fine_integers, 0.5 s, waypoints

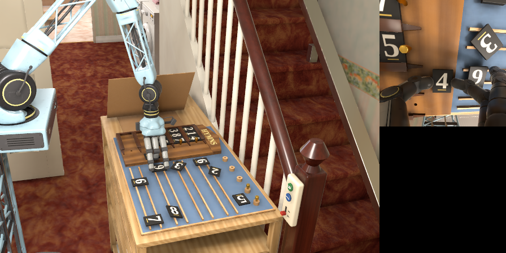R 542 103 31, 1 -7 -100, 11 -99 7, 36, tips 0 -32 158, 30 110 168, 0 28 161, -30 109 168. Camera 387 -1372 936, 18 87 -46, 98 -19 3
54165,10281,3067,30635,1742,95,3640,0,-3184,15820,3034,11038,16806,0,2786,16058,-3034,10944,16803

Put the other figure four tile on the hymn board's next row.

54163,10288,3057,30630,1888,99,4410,0,-3629,15806,3034,11639,16324,0,3336,16056,-3034,11680,16335
